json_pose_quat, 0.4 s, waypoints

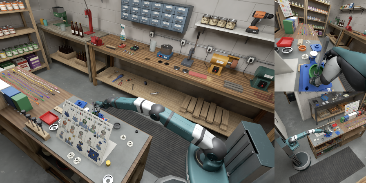R 855 -247 121, 37 29 -88, 62 -78 0, 44, tips 15 6 124, 15 88 125, 6 44 74. Base. Camera 414 505 1008, 12 -78 -61, -97 -22 9
{"arm": {"position": [0.855, -0.247, 0.121], "rotation": [0.078, -0.916, -0.319, -0.231], "gripper": 0.044, "thumb": [0.015, 0.006, 0.124], "index": [0.015, 0.088, 0.125], "middle": [0.006, 0.044, 0.074]}, "base": [0.000, 0.000, 0.000]}

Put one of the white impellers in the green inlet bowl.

{"arm": {"position": [0.832, -0.260, 0.130], "rotation": [0.076, -0.920, -0.314, -0.223], "gripper": 0.026, "thumb": [0.015, 0.018, 0.124], "index": [0.015, 0.074, 0.125], "middle": [0.006, 0.044, 0.073]}, "base": [0.000, 0.000, -0.001]}
